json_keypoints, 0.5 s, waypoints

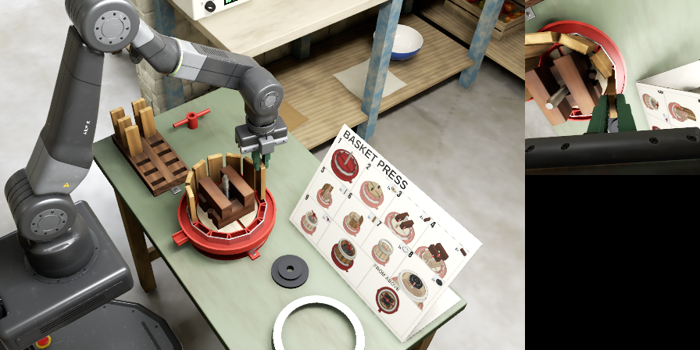R 539 -107 200, 0 0 -100, 97 -26 0, 11. Base. Camera -5 -865 1210, 39 54 -75, 82 -58 1
{"arm": {"points": [539.2, -107.7, 319.6, 524.5, -103.3, 199.5, 554.4, -111.4, 199.6]}, "base": [0.0, 0.0, 0.000]}

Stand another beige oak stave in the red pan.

{"arm": {"points": [539.5, -106.2, 299.8, 529.3, -104.2, 179.8, 548.7, -109.2, 179.7]}, "base": [-0.1, 0.0, 0.000]}
